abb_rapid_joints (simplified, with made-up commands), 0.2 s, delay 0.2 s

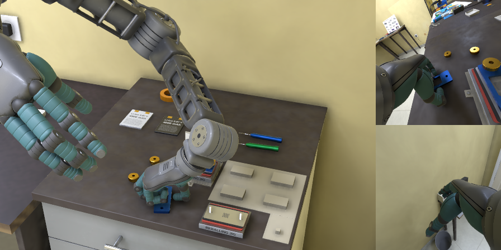R joints 89 41 -74 121 -139 85 -56, 571 -60 1243, 46 52 -72, 81 -58 10, 96, tips 15 -12 123, 21 106 124, 4 106 125, -13 107 122. L joints 28 48 -50 91 85 -99 -108, 356 285 799, -9 12 -99, 79 61 0, 26, tips 16 -19 106, 16 -75 108, 6 -43 74, -10 -41 66. Torso joints 401. Base. Camera 966 -362 1547, -54 65 -53, 77 64 -1
T_ROB_R: MoveAbsJ [89.0,41.2,-74.1,120.6,-139.0,85.5,-55.6], v10, fine, tool0;
T_ROB_R: g_MoveTo 96.0;
T_ROB_R: Set_thumb [14.9,-12.0,123.1];
T_ROB_R: Set_index [21.1,105.6,124.2];
T_ROB_R: Set_middle [3.9,106.3,125.3];
T_ROB_R: Set_ring [-12.5,106.7,121.6];
T_ROB_L: MoveAbsJ [27.6,48.5,-50.0,91.4,85.1,-99.1,-108.0], v10, fine, tool0;
T_ROB_L: g_MoveTo 25.6;
T_ROB_L: Set_thumb [16.3,-18.5,106.4];
T_ROB_L: Set_index [16.2,-75.1,107.5];
T_ROB_L: Set_middle [6.3,-43.2,74.0];
T_ROB_L: Set_ring [-10.0,-40.6,65.9];
Set_torso [400.6];
Set_base [0.0,0.0,0.0];

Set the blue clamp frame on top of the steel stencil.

T_ROB_L: MoveAbsJ [27.5,48.5,-50.0,91.3,85.1,-99.1,-108.1], v10, fine, tool0;
T_ROB_L: g_MoveTo 17.3;
T_ROB_L: Set_thumb [16.6,-25.5,104.9];
T_ROB_L: Set_index [17.1,-68.0,105.5];
T_ROB_L: Set_middle [6.3,-43.2,72.0];
T_ROB_L: Set_ring [-10.0,-40.6,64.0];
Set_base [-0.1,0.2,0.0];
